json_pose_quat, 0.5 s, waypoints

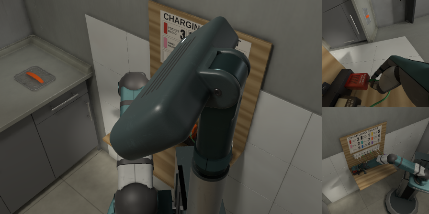R 45 -756 975, -41 -41 -81, 54 -83 14, 0, tips 12 38 122, 16 57 125, 7 45 63. Base. Camera 23 441 1989, -4 -74 -67, -100 6 0
{"arm": {"position": [0.045, -0.756, 0.975], "rotation": [0.151, 0.918, 0.252, -0.267], "gripper": 0.000, "thumb": [0.012, 0.038, 0.122], "index": [0.016, 0.057, 0.125], "middle": [0.007, 0.045, 0.063]}, "base": [0.000, 0.000, 0.000]}

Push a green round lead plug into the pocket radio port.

{"arm": {"position": [0.044, -0.754, 0.963], "rotation": [0.146, 0.919, 0.254, -0.265], "thumb": [0.020, 0.054, 0.117], "index": [0.020, 0.036, 0.116]}}
